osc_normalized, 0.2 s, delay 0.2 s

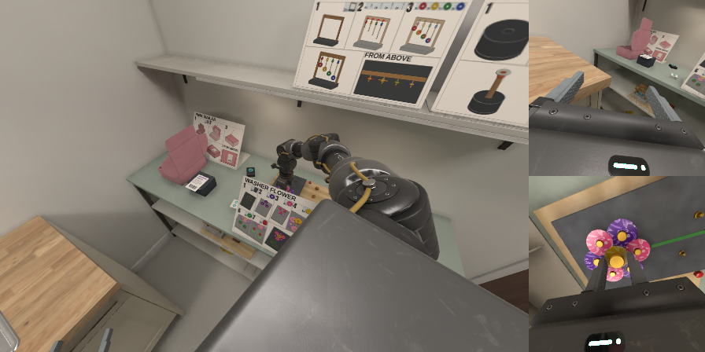R 458 -617 58, 0 0 -100, 18 -98 0, 35. L 489 256 162, 82 -58 -7, -58 -81 -5, 110. Base. Head -48 45. Camera 105 -61 823, 47 -53 -71, -74 -67 0

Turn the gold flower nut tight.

[0.001, -0.001, 0.005, 0.000, 0.000, 0.000, 1.00, 0.000, 0.000, 0.000, 0.000, 0.000, 0.000, -1.00, 0.000, 0.000, 0.000, 0.000, 0.000]
